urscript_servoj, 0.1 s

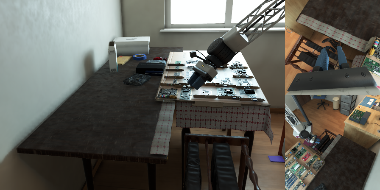R joints -31 -37 74 97 72 31 70, 501 394 161, 18 68 -71, 98 -19 7, 27. Camera -292 1213 595, 76 -52 -39, -58 -82 -4
servoj([-0.5375, -0.6545, 1.2988, 1.6931, 1.2586, 0.5448, 1.2276])
rq_move(182)

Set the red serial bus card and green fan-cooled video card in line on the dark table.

servoj([-0.4767, -0.6927, 1.3359, 1.6981, 1.3475, 0.4875, 1.2200])
rq_move(190)
